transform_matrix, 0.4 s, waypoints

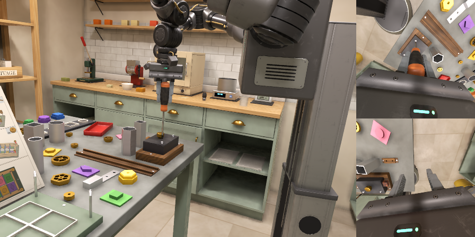R 470 -330 182, 0 0 -100, 0 -100 0, 56. L 378 -16 229, 0 0 -100, 97 24 0, 29. Base. Camera 161 867 388, 18 -95 -24, -98 -20 7
right matrix: 1.000 -0.002 -0.001 0.470 -0.002 -1.000 0.003 -0.330 -0.001 -0.003 -1.000 0.182; gripper: 0.056
left matrix: -0.242 0.970 -0.003 0.378 0.970 0.242 0.004 -0.016 0.004 -0.002 -1.000 0.229; gripper: 0.029
base: 0.000 0.000 0.000

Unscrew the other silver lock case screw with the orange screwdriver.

right matrix: 1.000 -0.002 0.000 0.470 -0.002 -1.000 0.003 -0.330 0.000 -0.003 -1.000 0.182
left matrix: 0.630 0.777 -0.003 0.377 0.777 -0.630 -0.003 -0.017 -0.004 -0.001 -1.000 0.230; gripper: 0.000
